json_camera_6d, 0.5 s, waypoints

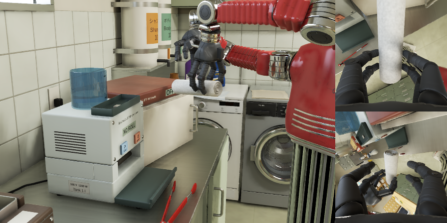R 72 -166 1321, -23 83 -52, 53 55 65, 71, tips 18 -44 147, 18 44 147, -18 44 147, -18 -44 147. L 125 -80 1196, -4 91 40, 70 -26 67, 48, tips 19 32 146, 18 -32 146, -18 -33 146, -18 31 146. Camera 527, 0 -97 -25
{"right": {"position": [0.072, -0.166, 1.321], "rotation": [-0.818, 0.127, 0.561, 0.528, 0.550, 0.647], "gripper": 0.071, "thumb": [0.018, -0.044, 0.147], "index": [0.018, 0.044, 0.147], "middle": [-0.018, 0.044, 0.147], "ring": [-0.018, -0.044, 0.147]}, "left": {"position": [0.125, -0.080, 1.196], "rotation": [-0.715, -0.308, 0.628, 0.698, -0.265, 0.665], "gripper": 0.048, "thumb": [0.019, 0.032, 0.146], "index": [0.018, -0.032, 0.146], "middle": [-0.018, -0.033, 0.146], "ring": [-0.018, 0.031, 0.146]}}

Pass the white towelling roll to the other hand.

{"right": {"position": [0.056, -0.112, 1.289], "rotation": [-0.811, 0.159, 0.562, 0.545, 0.552, 0.631], "gripper": 0.064, "thumb": [0.018, -0.041, 0.146], "index": [0.018, 0.041, 0.146], "middle": [-0.018, 0.041, 0.146], "ring": [-0.018, -0.041, 0.146]}, "left": {"position": [0.125, -0.081, 1.196], "rotation": [-0.715, -0.310, 0.627, 0.698, -0.265, 0.665], "gripper": 0.033, "thumb": [0.018, 0.007, 0.137], "index": [0.018, 0.004, 0.133], "middle": [-0.018, 0.005, 0.132], "ring": [-0.018, -0.003, 0.133]}}
